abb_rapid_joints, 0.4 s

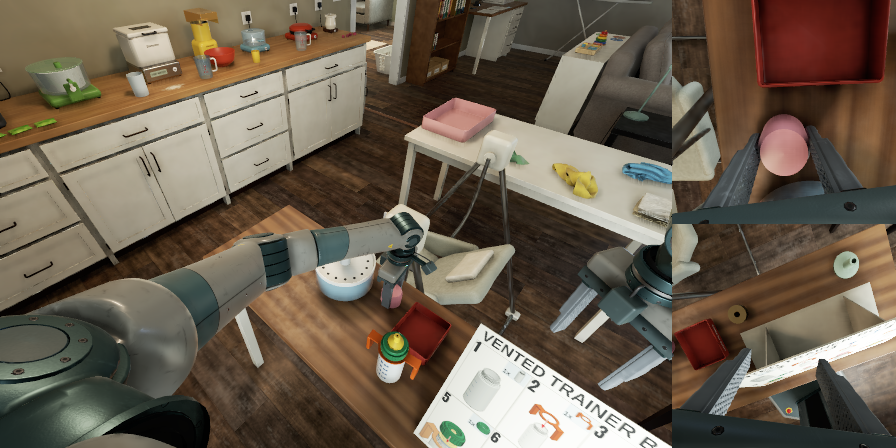R joints 101 38 -105 118 -87 79 121, 524 -161 328, 0 0 -100, -67 -74 0, 82. L joints 50 22 -63 66 -127 83 -58, 678 191 24, 0 0 -100, -100 9 0, 56. Torso joints 877. Base. Camera 128 43 808, 63 38 -68, 52 -85 0
T_ROB_R: MoveAbsJ [100.7,38.2,-104.5,118.4,-86.6,79.0,121.0], vmax, fine, tool0;
T_ROB_R: g_MoveTo 82.4;
T_ROB_L: MoveAbsJ [50.5,22.0,-63.1,66.2,-126.8,83.2,-57.6], vmax, fine, tool0;
T_ROB_L: g_MoveTo 55.7;
Set_torso [876.6];
Set_base [0.0,0.0,0.0];

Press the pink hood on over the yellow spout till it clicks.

T_ROB_R: MoveAbsJ [100.8,38.2,-104.5,118.4,-86.5,79.1,121.0], vmax, fine, tool0;
T_ROB_L: MoveAbsJ [54.1,25.1,-61.1,75.9,-123.9,92.0,-53.4], vmax, fine, tool0;
T_ROB_L: g_MoveTo 52.0;
Set_torso [875.5];
Set_base [-0.1,0.0,0.0];
